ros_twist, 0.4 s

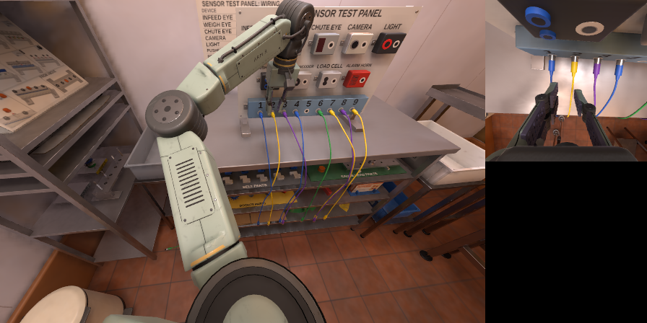R 799 -4 1038, 16 6 -99, 31 -95 -1, 28. Base. Head 10 45. Camera 236 14 1314, 70 12 -71, 17 -99 0

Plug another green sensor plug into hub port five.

twist: {linear: {x: -0.073, y: 0.202, z: -0.050}, angular: {x: 0.01, y: -0.02, z: 0.51}}
gripper: {position: 0.028}
cmd_vel: {linear: {x: 0.000, y: 0.000}, angular: {z: 0.000}}
head: {pan: 0.00, tilt: 0.00}
